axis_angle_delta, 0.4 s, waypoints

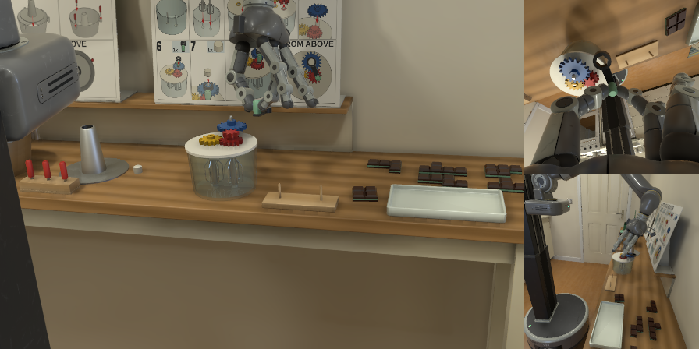R 571 -263 186, -33 3 -94, -49 -86 14, 9, tips 0 -16 175, 30 108 170, 0 17 177, -30 95 176. Camera -629 -432 523, 92 13 -38, 12 -99 -5

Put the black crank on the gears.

position: -0.8 3.8 1.4; rotation: 0.02 0.08 1.00 23.1; gripper: 0.0; thumb: 0.0 2.5 -1.3; index: 0.0 0.0 0.0; middle: 0.0 -4.0 -2.3; ring: 0.0 0.0 0.0
